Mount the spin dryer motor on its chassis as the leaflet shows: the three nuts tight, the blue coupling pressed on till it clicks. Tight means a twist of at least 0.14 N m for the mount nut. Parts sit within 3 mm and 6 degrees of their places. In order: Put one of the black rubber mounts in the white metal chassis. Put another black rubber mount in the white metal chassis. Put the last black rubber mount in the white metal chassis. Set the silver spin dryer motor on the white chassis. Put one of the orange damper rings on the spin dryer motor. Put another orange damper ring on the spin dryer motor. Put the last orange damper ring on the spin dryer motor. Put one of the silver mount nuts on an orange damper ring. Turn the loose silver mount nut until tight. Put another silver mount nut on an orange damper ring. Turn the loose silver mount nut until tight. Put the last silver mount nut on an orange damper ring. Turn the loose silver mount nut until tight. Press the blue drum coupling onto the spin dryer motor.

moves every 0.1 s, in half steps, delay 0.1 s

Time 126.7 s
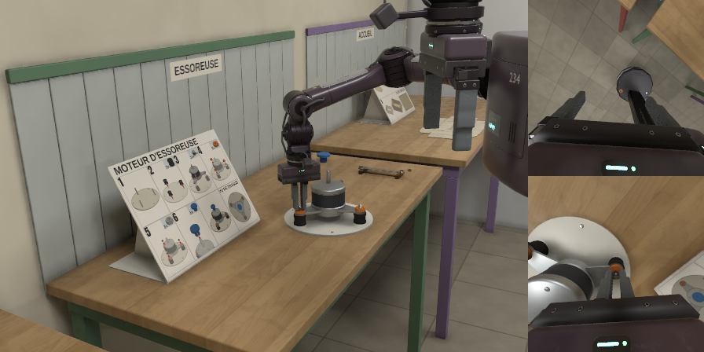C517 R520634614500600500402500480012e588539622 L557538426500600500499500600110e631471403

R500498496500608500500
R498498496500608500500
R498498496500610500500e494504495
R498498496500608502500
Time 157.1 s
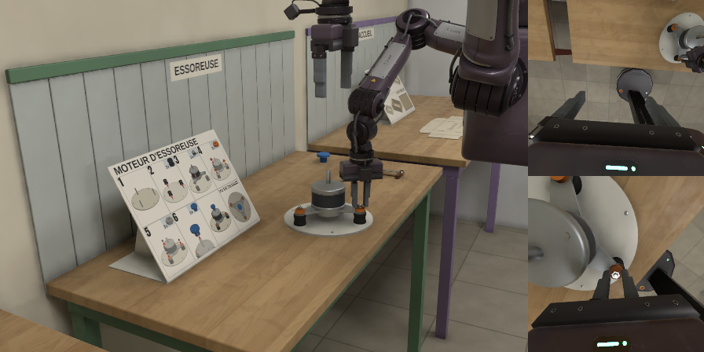C517 R563634613500600501598500521021e605516651 L533538524500600500551500586110e585471466

hold
hold
R502500500500502500479
hold
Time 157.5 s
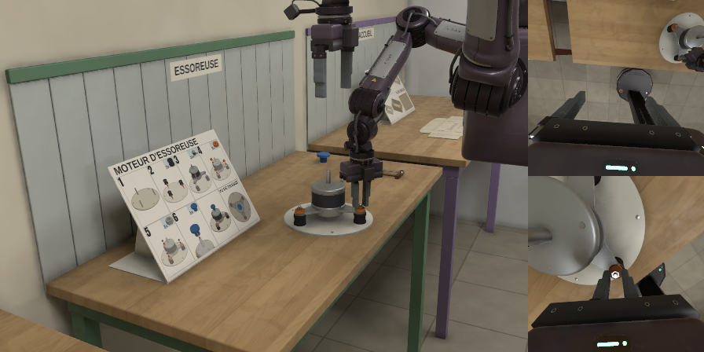C517 R563634613500600501594500535021e605514650 L533538524500600500551500586110e585471466

hold
hold
hold
hold
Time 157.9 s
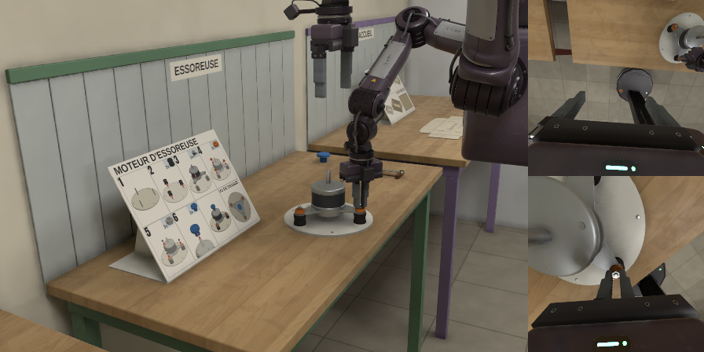C517 R563634613500600501594500534012e605515650 L533538524500600500551500586110e585471466

R504498500500506500500
R504498500500536500500
R504498500500568500500
R504498500500592500500
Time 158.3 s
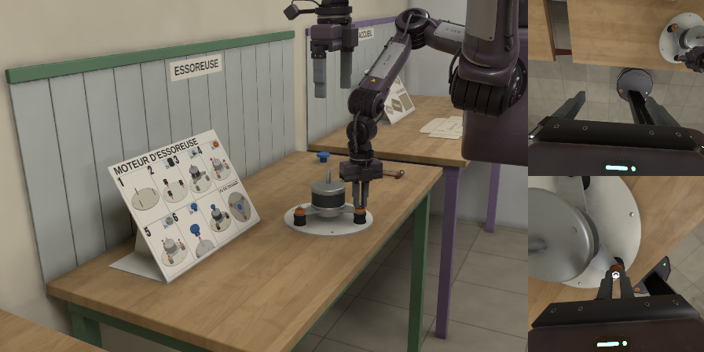C517 R562634613500600501599500516012e605516651 L533538524500600500551500586110e585471466

R504498500500604500500
R504498500500608502500
R506498501500608502500e510524515
R506498501498608500500
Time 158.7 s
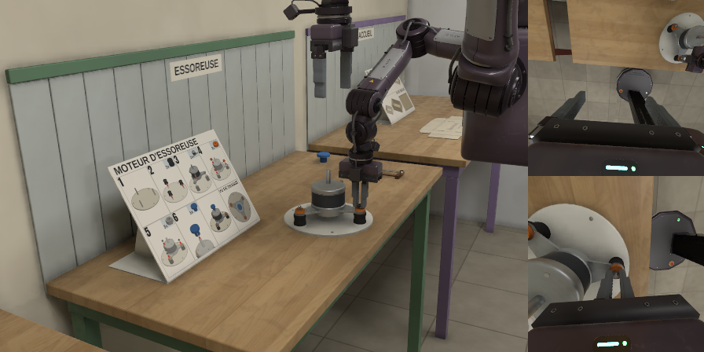C517 R562634613500600501581501441012e607522655 L533538524500600500551500586110e585471466

R506498501500608500500
R506498501500608500500
R506498499500608500500
R508498499500610500500e507526509
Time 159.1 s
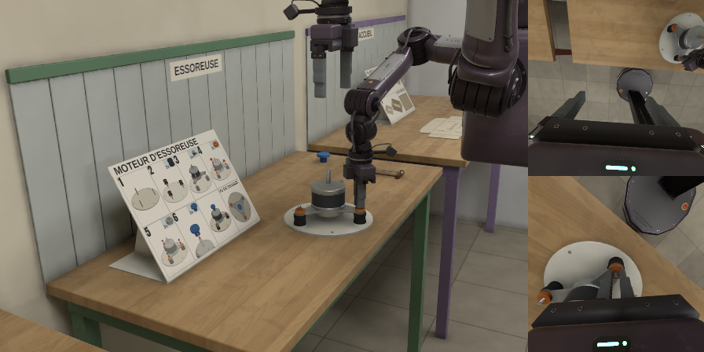C517 R562634614500600501511501401012e609528657 L533538524500600500551500586110e585471466

R508498499498610500500e508522505
R506498497498608500500
R506498497500608500500
R506498497500608500500
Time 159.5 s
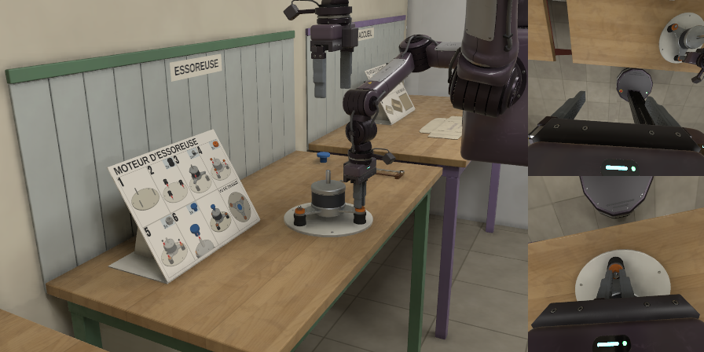C517 R562634614500600501433500426012e611534659 L533538524500600500551500586110e585471466

R506498497498608500500
R506498497498608500500e500502500
R506498497498608500500
R504498496500608500500e500504500
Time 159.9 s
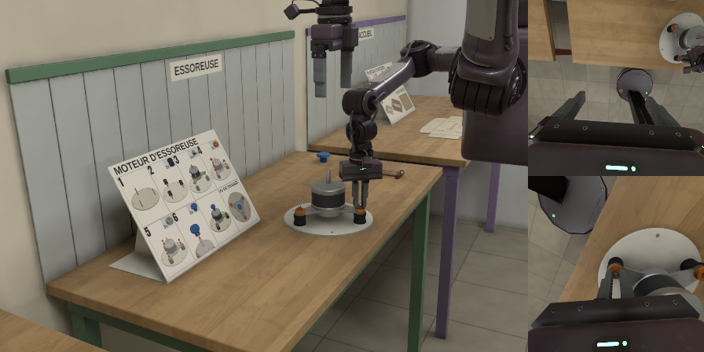C517 R562634614500600501400500499012e612538660 L533538524500600500551500586110e585471466

R504498496500608500500e496496498
R504498496500608500500
R502498496500608502500e496496498
R502498496500608502500
